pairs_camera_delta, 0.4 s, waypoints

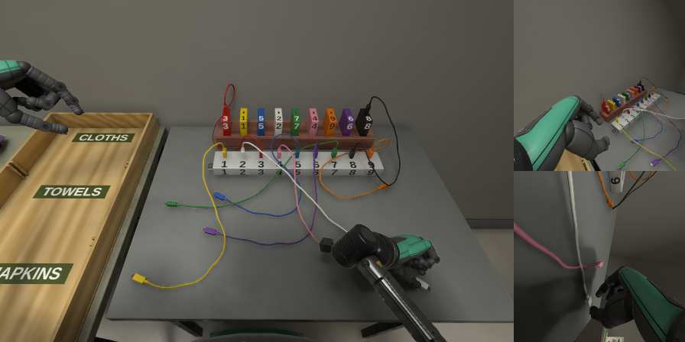R 346 226 528, 60 78 17, 64 -59 49, 8, tips 15 30 125, 15 63 125, 6 44 75, -10 40 66, -22 39 60. L -312 -88 403, 57 50 65, -33 87 -38, 13, tips 15 -27 124, 15 -67 126, 6 -44 74, -10 -40 66, -22 -39 60. Base. Head 0 48. Camera 581, 0 -63 -77

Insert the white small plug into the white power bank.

R: position x=+0 y=+12 z=+15 rotation rx=+0.0 ry=-0.1 rz=+0.0 grip=-1 index index_x=+0 index_y=+0 index_z=+0 middle middle_x=+0 middle_y=+0 middle_z=+0 ring ring_x=+0 ring_y=+0 ring_z=+0 little little_x=+0 little_y=+0 little_z=+0 | L: position x=+0 y=+0 z=+0 grip=-1 thumb thumb_x=+1 thumb_y=+0 thumb_z=+0 index index_x=+0 index_y=+0 index_z=+0 middle middle_x=+0 middle_y=+1 middle_z=+0 ring ring_x=+0 ring_y=+0 ring_z=-1 little little_x=+0 little_y=+0 little_z=-1 | base forward=+0 left=+0 turn_left=+0.0 | head pan=-0.1 tilt=-0.1
